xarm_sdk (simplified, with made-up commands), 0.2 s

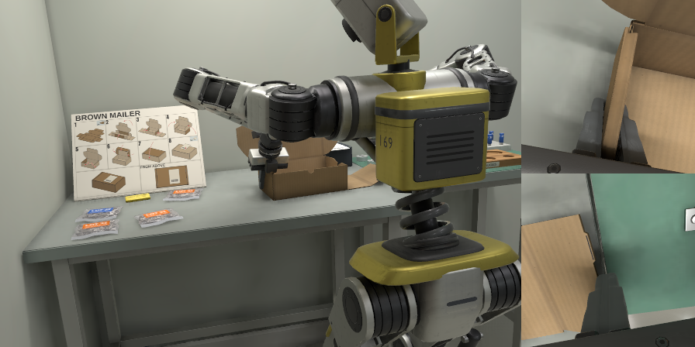R 518 -233 44, 0 -1 -100, 1 -100 1, 0. L 528 164 28, 44 6 -90, 1 -100 -6, 11. Base. Camera -792 493 386, 95 -23 -23, -25 -97 -7
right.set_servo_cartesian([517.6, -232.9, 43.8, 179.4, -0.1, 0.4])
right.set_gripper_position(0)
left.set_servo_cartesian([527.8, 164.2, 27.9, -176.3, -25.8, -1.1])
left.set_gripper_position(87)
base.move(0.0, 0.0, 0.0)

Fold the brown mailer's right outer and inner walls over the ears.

right.set_servo_cartesian([518.0, -211.1, 63.8, 180.1, 0.2, 0.5])
right.set_gripper_position(1)
left.set_servo_cartesian([526.5, 166.4, 13.0, -173.4, -25.0, -1.8])
left.set_gripper_position(55)
base.move(-0.2, 0.0, 0.0)
